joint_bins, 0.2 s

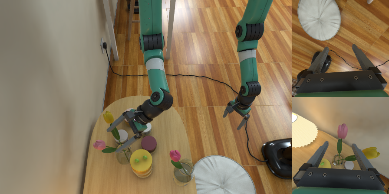R joints -3 6 79 130 75 77, 358 -362 279, 25 -73 -63, -91 -39 10, 80. L joints 2 -2 56 2 -50 118, 219 201 76, 9 -2 -100, -86 -51 -6, 80. Torso joints 109. Base. Camera 679 -256 991, -58 3 -81, 8 100 -2

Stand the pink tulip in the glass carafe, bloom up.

128 128 129 128 129 127 255 128 127 131 128 126 128 255 124 128 128 128
